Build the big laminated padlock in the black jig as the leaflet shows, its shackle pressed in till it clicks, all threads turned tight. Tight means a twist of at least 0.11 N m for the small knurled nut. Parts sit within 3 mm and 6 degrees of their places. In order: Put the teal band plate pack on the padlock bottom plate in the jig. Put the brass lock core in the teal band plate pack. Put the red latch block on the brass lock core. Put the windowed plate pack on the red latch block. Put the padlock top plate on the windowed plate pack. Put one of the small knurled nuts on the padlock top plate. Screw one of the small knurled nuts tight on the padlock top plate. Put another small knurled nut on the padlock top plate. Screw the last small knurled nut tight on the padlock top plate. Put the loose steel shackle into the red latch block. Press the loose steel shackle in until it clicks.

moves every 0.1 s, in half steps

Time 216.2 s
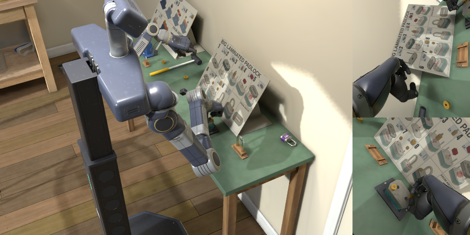C540 R522826631500600501570499572003t513535606i519560609m506545563r490543555l478542551e511797534 L500794717539586532411526538014t517474606i517432608m507457574r490460566l478461559e413793665

R501502492498522500500
R501502492498522500500
R501502492500524502500
R501502492500524502500
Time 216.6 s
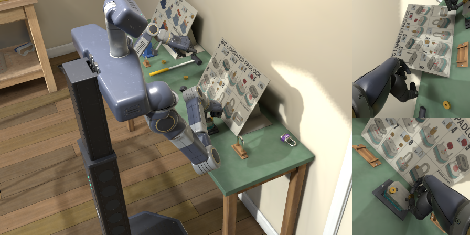C540 R522826631500600501580499560003t513535606i519560609m506545563r490543555l478542551e511797538 L500794717539586532411526538014t517474606i517432608m507457574r490460566l478461559e413793665

R501502492498522500500t511522485
hold
hold
hold
R501498496500500500500
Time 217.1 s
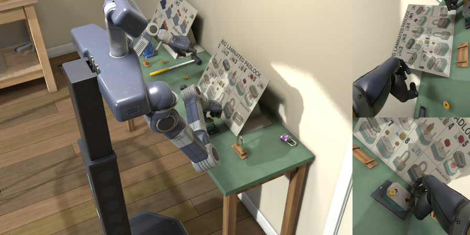C540 R522826631501600501584499555003t512534606i519559609m506545563r490543555l478542551e511796540 L500794717539586532411526538014t517474606i517432608m507457574r490460566l478461559e413793665

hold
Rt512523484i504478483
hold
R498498498500500500500
hold
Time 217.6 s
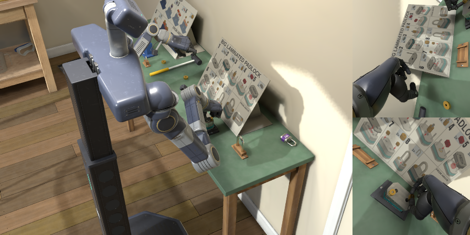C540 R522826631501600501583499556003t512534606i519559609m506545563r490543555l478542551e511796540 L500794717539586532411525538014t517474606i517432608m507457574r490460566l478461559e413793665

hold
hold
R498498498500500500500
hold
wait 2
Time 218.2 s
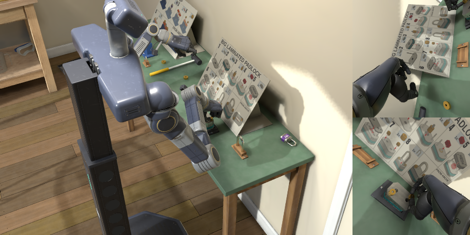C540 R522826631501600501583499556003t513534606i519559609m506545563r490543555l478542551e511796540 L500794717539586532411525538014t517474606i517432608m507457574r490460566l478461559e413793665

Rt511523486i504479484
Rt507511494i502489493
Rt500499500i500499500
Rt499498500i499502500
Rt499497501i499503500
Rt500496501i500505499
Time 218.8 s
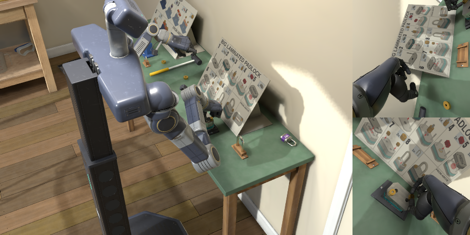C540 R522826631501600501583499556006t512532607i519561609m506545563r490543555l478542551e511796540 L500794717539586532411525538014t517474606i517432608m507457574r490460566l478461559e413793665

Rt501492500i499508500m500499503r500498502l500499502
Rt503495499i498506499m500499506r500499504
Rt504498499m500500506r500498507l501498505
Ri499500499m500500506l501499503
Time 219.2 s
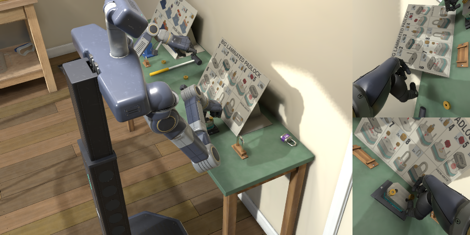C540 R522826631501600501583499556015t515526606i517568608m506544568r490542560l478541554e511796540 L500794717539586532411525538014t517474606i517432608m507457574r490460566l478461559e413793665

Rm500500505r500500504
Rt501500500m500499504r500500502l500500502
Rr500500502
Rr500500502
Rm500500501r500500502l500500502
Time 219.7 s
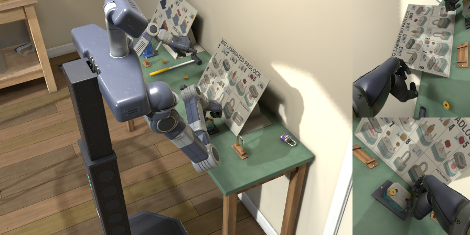C540 R522826631501600501583499556014t517526606i517568608m506543574r490541565l478540558e511796540 L500794717539586532411525538014t517474606i517432608m507457574r490460566l478461559e413793665

Rr500499501
hold
R501496496500502500500l501499501
R501480494500506502500
R501464492
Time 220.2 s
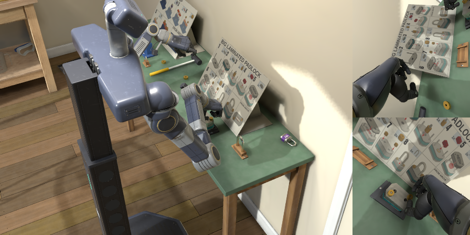C540 R522823630500600501584500554014t517526606i517568608m506543574r490540566l479539560e512796541 L500794717539586532411525538014t517474606i517432608m507457574r490460566l478461559e413793665

R501460494
R501466496
R499480496
hold
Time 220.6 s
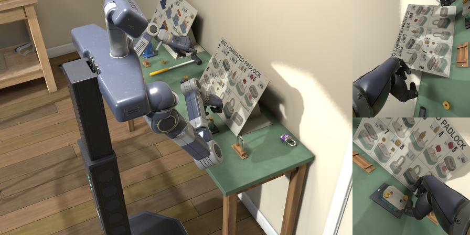C540 R522817630500600501584500554014t517526606i517568608m506543574r490540566l479539560e513795542 L500794717539586532411525538014t517474606i517432608m507457574r490460566l478461559e413793665

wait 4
R500500498
hold
hold
hold
Rt500499502i500501503m500500501
Rt501493510i500510512m499502514
Rt502479517i502524517m498512534
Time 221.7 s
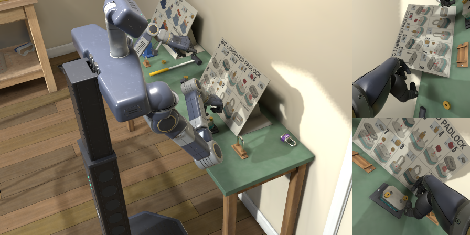C540 R523817630500600501584500554023t518522613i517575617m506543584r490540566l479539560e513795542 L500794717539586532411525538014t517474606i517432608m507457574r490460566l478461559e413793665

Rt501469515i503532512m499542546
Rt499471506i505524503m501554533
Rt497483499i505511499m502543514
Rt497493498i504503499m501525501
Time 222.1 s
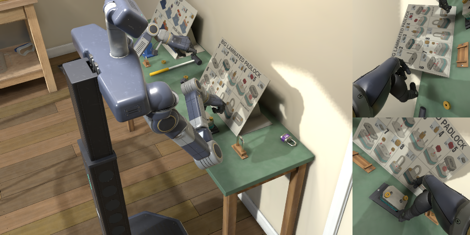C540 R523817630500600501584500554096t517489624i522604625m506598626r490540566l479539560e513795542 L500794717539586532411525538014t517474606i517432608m507457574r490460566l478461559e413793665

Rm500511500
hold
hold
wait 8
R501480494t500505501i500497501m500499500
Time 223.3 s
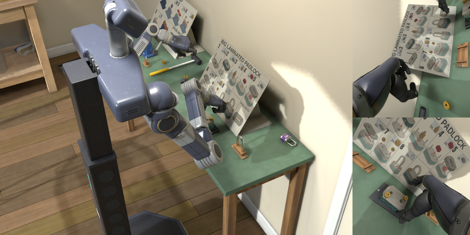C540 R523817630500600501584500554096t515488623i524606624m506606625r490540566l479539560e513795542 L500794717539586532411525538014t517474606i517432608m507457574r490460566l478461559e413793665

R504462488503500496500t500514501i500486501m500490500
R517454468514502488500t500515501i500485501m500488500
R533454442525506482500t500512500i500489500m500489500e475526425
R541458427529506480500t500512500i500489500m500488500
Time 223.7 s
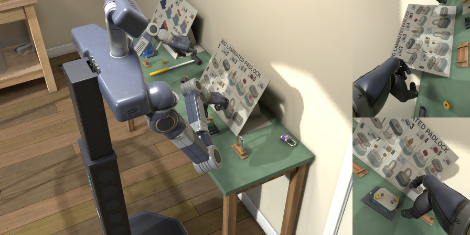C540 R527809624508599510585488551073t515504624i524590625m506594625r490540566l479539560e512797535 L500794718539586532411526538014t517474606i517432608m507457574r490460566l478461559e413793665

R544464424527506480500t500513500i500488500m500488500e396548412
R548466422518508485500t500513500i500489500m500488500e390540441
R555470419505508495500t500511500i500488500m500488500e434520466
R563480418486508510500t500508500i500495500m500488500e523492479
